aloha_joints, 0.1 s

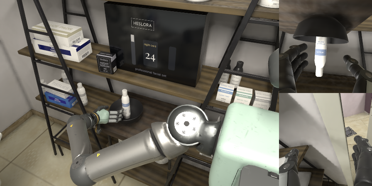R joints -13 55 56 132 -65 -6 -166, 515 -421 430, 93 26 -25, 19 -95 -26, 126, tips 0 -75 145, 23 74 147, 0 74 147, -23 74 147. L joints 127 135 -124 83 -40 30 -50, 350 705 120, 91 -9 -39, 10 100 0, 85, tips 0 52 145, 23 -50 146, 0 -50 146, -23 -50 146. Torso joints 700. Camera -365 154 929, 69 37 -62, 45 -89 -4
[2.222, 2.358, -2.163, 1.447, -0.707, 0.519, -0.871, 0.67, 0.000, 0.052, 0.145, 0.023, -0.050, 0.146, 0.000, -0.050, 0.146, -0.023, -0.050, 0.146, -0.227, 0.954, 0.986, 2.302, -1.142, -0.113, -2.899, 1.00, 0.000, -0.075, 0.145, 0.023, 0.074, 0.147, 0.000, 0.074, 0.147, -0.023, 0.074, 0.147, 0.700]

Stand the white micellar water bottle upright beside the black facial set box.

[2.240, 2.365, -2.175, 1.477, -0.695, 0.480, -0.854, 0.65, 0.000, 0.051, 0.145, 0.023, -0.049, 0.146, 0.000, -0.049, 0.146, -0.023, -0.049, 0.146, -0.227, 0.954, 0.985, 2.301, -1.142, -0.113, -2.899, 1.00, 0.000, -0.075, 0.145, 0.023, 0.074, 0.147, 0.000, 0.074, 0.147, -0.023, 0.074, 0.147, 0.700]
